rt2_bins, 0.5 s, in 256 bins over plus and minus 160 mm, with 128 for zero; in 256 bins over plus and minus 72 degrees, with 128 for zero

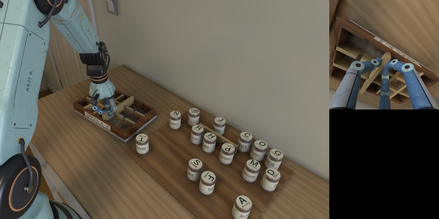R 388 290 64, 4 -2 -100, -19 98 -3, 4, tips 0 -13 146, 5 7 143, -5 7 144. Base. Camera 26 -410 678, 54 57 -62, 73 -69 1

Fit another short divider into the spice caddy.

0 128 128 125 128 128 128 215 128 128 128 128 128 128 128 128 128 128 128 128
